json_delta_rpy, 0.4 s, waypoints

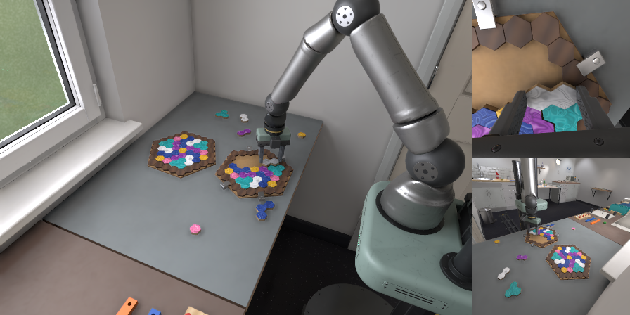R 469 -177 36, 0 0 -100, -87 -50 0, 59. Base. Camera 241 708 748, 30 -73 -62, -92 -40 3

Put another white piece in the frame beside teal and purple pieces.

{"arm": {"position": {"x": 0.2, "y": 2.7, "z": -3.9}, "grip": 0.45}, "base": {"forward": -0.2, "left": 0.0, "turn_left": 0.0}}
